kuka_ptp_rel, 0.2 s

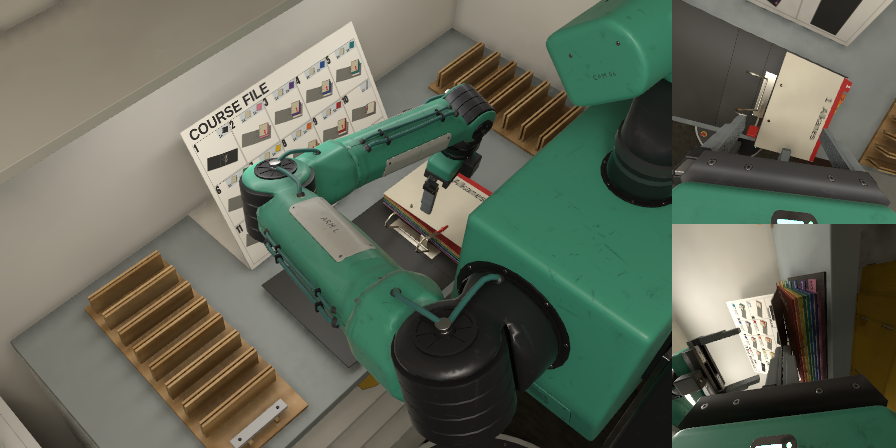R joints 24 53 -112 110 -76 -91 38, 333 -266 904, 99 7 -9, -9 2 -100, 0. L joints 70 -12 -101 84 64 -80 -71, 420 -226 991, 12 -5 -99, 15 -99 7, 110. Torso joints 836. Base. Camera -86 574 2086, 42 -43 -79, -72 -70 0

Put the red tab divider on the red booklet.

R: PTP_REL {A1 0.04, A2 0.05, A3 0.01, A4 0.05, A5 0.06, A6 0.06, A7 0.04}
R: GRIP(14.0)
